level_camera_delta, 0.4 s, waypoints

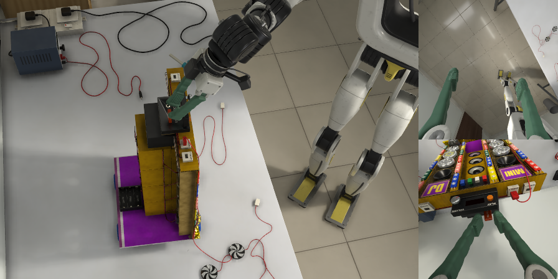R -25 1015 736, -49 86 -10, 15 -4 -99, 24. L 808 792 445, -2 100 -4, -85 0 53, 124. Camera 1580, 5 84 54, 100 -5 0

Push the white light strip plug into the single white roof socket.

R529455474503468519503 L500500500
